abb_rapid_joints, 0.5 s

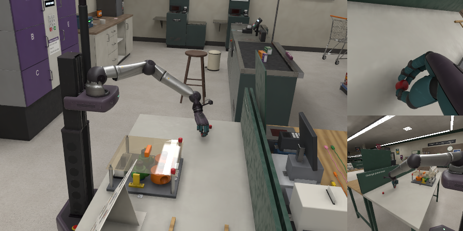R joints -43 89 -60 60 34 45 71, 698 83 33, 0 0 -100, 51 -86 0, 14, tips 15 32 124, 23 61 125, 6 61 125, -10 41 57, -22 41 52. Torso joints 828. Base. Camera 722 -1766 964, -10 91 -40, 99 13 4
MoveAbsJ [-43.0,88.9,-59.7,59.5,33.6,44.8,70.6], vmax, fine, tool0;
g_MoveTo 14.0;
Set_thumb [15.5,31.7,124.2];
Set_index [23.3,60.6,125.1];
Set_middle [5.9,60.7,125.1];
Set_ring [-10.3,41.2,57.1];
Set_little [-21.6,40.9,51.9];
Set_torso [828.5];
Set_base [0.0,0.0,0.0];

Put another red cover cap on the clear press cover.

MoveAbsJ [-45.0,69.7,-49.1,93.2,33.3,17.5,44.3], vmax, fine, tool0;
g_MoveTo 0.4;
Set_thumb [16.4,48.5,119.0];
Set_index [22.5,53.2,122.7];
Set_middle [6.0,53.1,121.8];
Set_ring [-10.2,42.1,56.2];
Set_little [-21.2,41.0,51.8];
Set_base [0.1,-0.1,0.0];
